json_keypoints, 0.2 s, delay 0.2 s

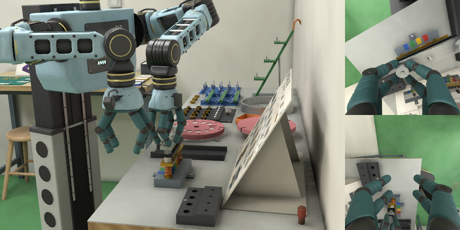R 404 -300 991, 0 0 -100, -94 -35 0, 45, tips 19 -31 131, 19 30 131, -19 30 131, -19 -30 131. L 390 -118 951, 0 0 -100, 10 100 0, 13, tips 18 14 131, 19 -15 131, -19 -15 131, -19 14 131. Base. Camera 1009 -1029 1302, -53 81 -25, 84 54 -4
{"right": {"points": [403.3, -300.4, 1111.1, 434.0, -289.2, 991.2, 373.3, -311.6, 991.0], "thumb": [18.5, -30.7, 131.4], "index": [18.6, 30.3, 131.1], "middle": [-18.6, 30.2, 130.7], "ring": [-18.6, -29.8, 130.8]}, "left": {"points": [390.6, -118.7, 1070.7, 392.0, -101.7, 950.8, 388.8, -134.6, 950.6], "thumb": [18.4, 14.4, 131.3], "index": [18.6, -14.9, 131.1], "middle": [-18.6, -15.0, 130.8], "ring": [-18.6, 14.5, 131.2]}, "base": [0.0, 0.0, 0.000]}

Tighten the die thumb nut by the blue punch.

{"right": {"points": [403.2, -300.3, 1111.2, 433.9, -289.0, 991.3, 373.2, -311.5, 991.1], "thumb": [18.5, -30.6, 131.4], "index": [18.6, 30.6, 131.2], "middle": [-18.6, 30.6, 130.8], "ring": [-18.6, -29.9, 130.8]}, "left": {"points": [390.1, -118.9, 1071.1, 391.0, -107.0, 951.2, 388.5, -129.6, 951.1], "thumb": [18.4, 9.4, 131.2], "index": [18.6, -9.9, 131.1], "middle": [-18.6, -11.0, 130.8], "ring": [-18.6, 9.5, 131.2]}, "base": [-0.1, -0.2, 0.000]}
